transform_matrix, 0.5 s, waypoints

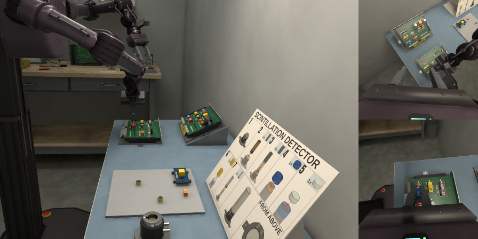R 413 108 892, 1 53 -85, 100 -1 0, 13. L 469 211 1139, 38 -33 -87, -65 -76 0, 60. Base. Camera 439 -1280 1321, 14 94 -32, 99 -13 4
right matrix: 0.009 1.000 0.006 0.413 0.849 -0.011 0.528 0.108 0.529 0.000 -0.849 0.892; gripper: 0.013
left matrix: 0.657 -0.651 0.380 0.469 -0.564 -0.759 -0.326 0.211 0.500 0.000 -0.866 1.139; gripper: 0.060
base: 0.000 0.000 0.000

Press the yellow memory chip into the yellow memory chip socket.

right matrix: -0.002 1.000 0.007 0.414 0.847 -0.002 0.531 0.124 0.531 0.007 -0.847 0.866; gripper: 0.000
left matrix: 0.657 -0.651 0.379 0.469 -0.564 -0.759 -0.326 0.211 0.500 0.000 -0.866 1.139
